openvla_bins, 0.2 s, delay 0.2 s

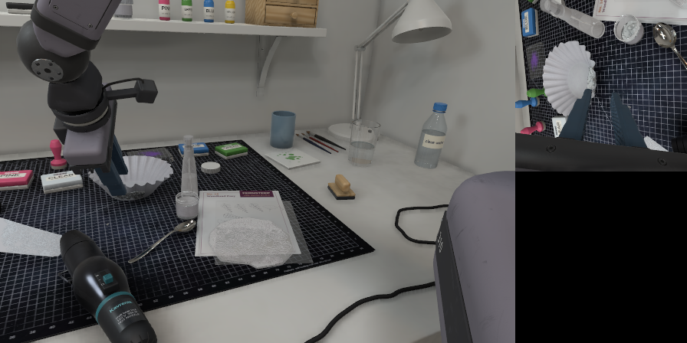R -241 13 631, -6 54 84, 12 84 -53, 31. Camera 356, 5 -92 -40

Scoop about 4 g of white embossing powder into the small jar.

128 128 128 128 128 129 62
